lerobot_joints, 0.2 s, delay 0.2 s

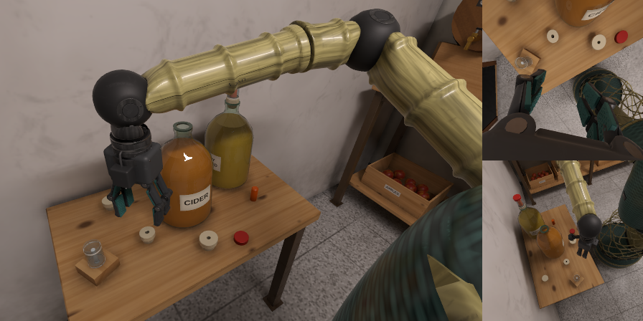R joints 112 -7 84 100 110 79 -49, 470 341 247, 0 -1 -100, -46 -89 1, 68. Torso joints 471. Camera 51 296 656, 77 -28 -57, -27 -96 10
{"j1.pos": 111.6, "j2.pos": -6.8, "j3.pos": 83.9, "j4.pos": 100.0, "j5.pos": 110.2, "j6.pos": 78.8, "j7.pos": -48.7, "grip.pos": 61, "t1.pos": 471.2}

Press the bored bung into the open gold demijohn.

{"j1.pos": 107.3, "j2.pos": -7.9, "j3.pos": 77.0, "j4.pos": 94.7, "j5.pos": 106.0, "j6.pos": 74.5, "j7.pos": -42.2, "grip.pos": 61, "t1.pos": 471.3}
